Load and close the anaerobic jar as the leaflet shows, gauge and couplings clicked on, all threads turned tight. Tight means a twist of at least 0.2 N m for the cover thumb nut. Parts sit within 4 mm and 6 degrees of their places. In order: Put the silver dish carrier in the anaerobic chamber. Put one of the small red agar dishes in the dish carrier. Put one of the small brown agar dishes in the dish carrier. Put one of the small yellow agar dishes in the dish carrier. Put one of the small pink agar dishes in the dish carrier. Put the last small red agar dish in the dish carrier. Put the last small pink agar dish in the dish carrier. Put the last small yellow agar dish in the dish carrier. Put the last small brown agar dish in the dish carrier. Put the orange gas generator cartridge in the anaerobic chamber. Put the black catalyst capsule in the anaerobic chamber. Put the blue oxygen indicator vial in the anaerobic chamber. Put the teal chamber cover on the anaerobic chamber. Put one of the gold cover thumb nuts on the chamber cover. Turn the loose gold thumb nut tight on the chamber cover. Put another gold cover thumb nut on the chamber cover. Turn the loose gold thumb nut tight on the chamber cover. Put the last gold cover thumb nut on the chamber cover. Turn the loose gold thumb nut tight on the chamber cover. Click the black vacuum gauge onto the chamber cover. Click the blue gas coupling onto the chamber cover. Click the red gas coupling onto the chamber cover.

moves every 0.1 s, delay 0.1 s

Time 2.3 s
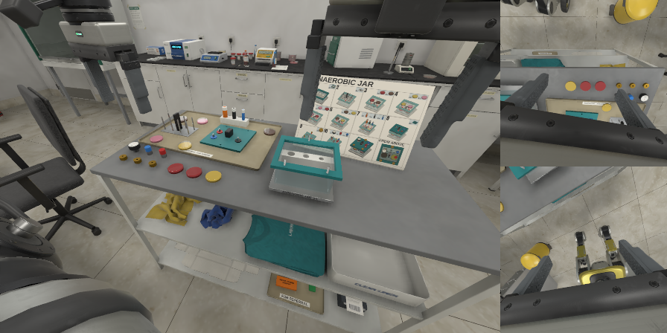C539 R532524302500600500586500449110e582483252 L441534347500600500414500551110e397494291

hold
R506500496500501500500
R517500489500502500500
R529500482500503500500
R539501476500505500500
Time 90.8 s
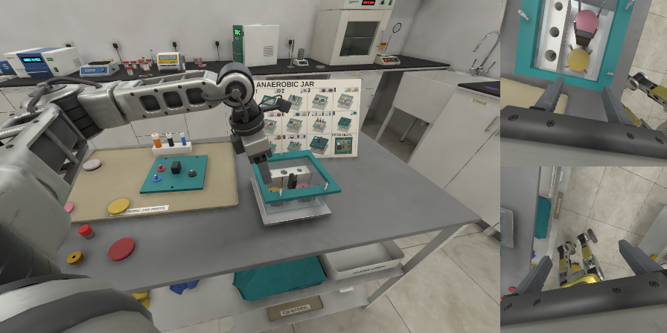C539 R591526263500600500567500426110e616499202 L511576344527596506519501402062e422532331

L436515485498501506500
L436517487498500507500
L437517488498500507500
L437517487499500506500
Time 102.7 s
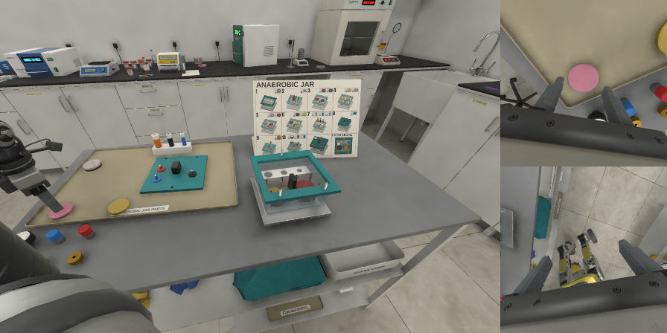C539 R591526263500600500567500426110e616499202 L364603344500600500582500443063e381533275

L501500501
L501502501500500500509
L501510501
L501518501500499501500
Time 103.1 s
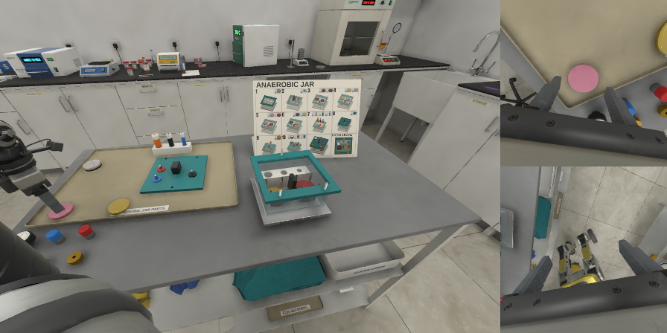C539 R592526263500600500567500426110e616499202 L364603344500600500582499443072e381533275

L500519501
L500514500
L500507500
hold
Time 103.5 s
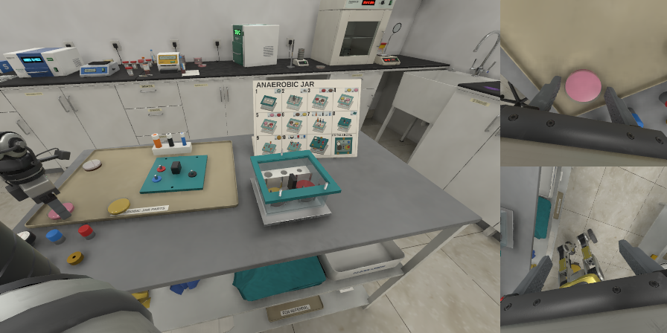C539 R591526263500600500567500426110e616499202 L365611344499600500583500444072e381534277

hold
L500500500501500500484
hold
L500500500500500500500
hold
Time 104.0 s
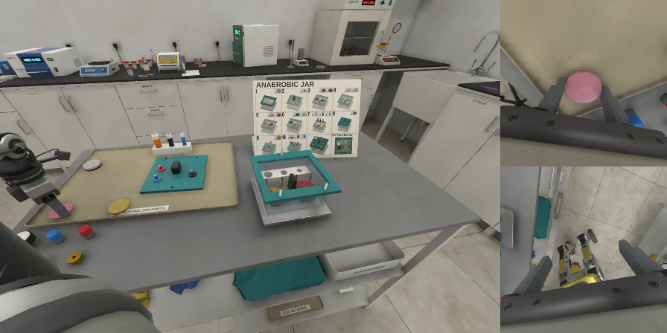C539 R591526263500600500567500426110e616499202 L365611344499600500583501444057e381534277

hold
hold
L506492500500501500497
L515483501500502500500
L532479502500504500500e499498492
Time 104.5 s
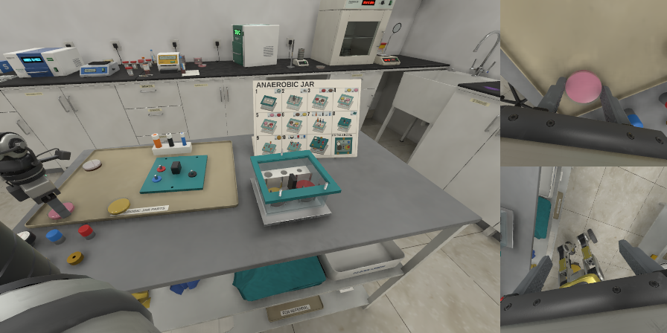C539 R591526263500600500567500426110e616499201 L366610344500600500582500443057e381533277

L547480503500505500500e500499494
L556481504500507500500e501498499
L560482504499508499500e501498505
L562483504499509499500e502499511
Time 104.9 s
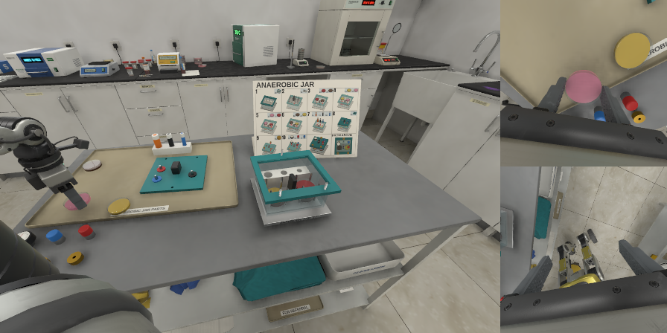C539 R591526263500600500567500426110e616499202 L384601345499600501578501437056e380532274

L562485505500509500500e503500517
L562486506500509500500e505501524
L562486508500510499500e508502530
L562487508499510499500
